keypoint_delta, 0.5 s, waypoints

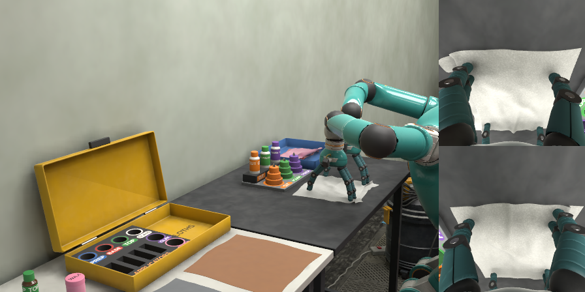R 434 578 1799, -5 100 3, 83 6 -55, 126, tips 0 -75 145, 12 75 146, -12 72 147. L 350 577 1647, -5 100 3, -83 -6 55, 126, tips 0 74 145, 12 -72 147, -12 -74 146. Base. Camera 597, -1 24 97, 100 3 0

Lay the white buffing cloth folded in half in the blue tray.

R504495497502498499495500504t500501500i500497501m500502500 L501493499499499502498503502t500500500i500500500m500502500 B500500500
